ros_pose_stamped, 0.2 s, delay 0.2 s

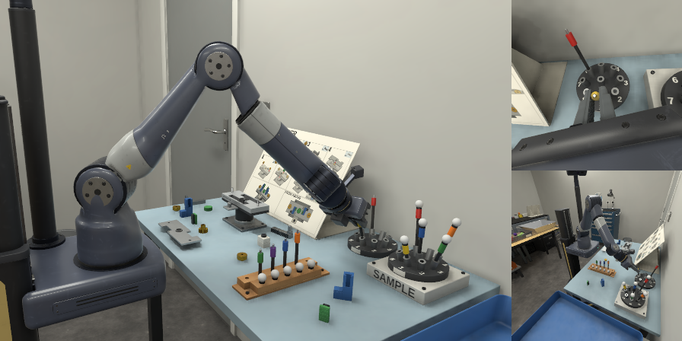R 642 -215 86, 77 16 -62, 25 -96 7, 11. Base. Camera -155 -959 480, 52 82 -24, 85 -53 2
pose: {position: {x: 0.6424, y: -0.2145, z: 0.0859}, orientation: {x: -0.891, y: -0.131, z: -0.435, w: 0.025}}
gripper: {position: 0.0114}
base: {forward: 0.0000, left: 0.0000, turn_left: 0.000}

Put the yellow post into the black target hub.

pose: {position: {x: 0.6454, y: -0.2137, z: 0.0761}, orientation: {x: -0.890, y: -0.131, z: -0.436, w: 0.025}}
gripper: {position: 0.0000}
base: {forward: 0.0002, left: 0.0001, turn_left: 0.000}
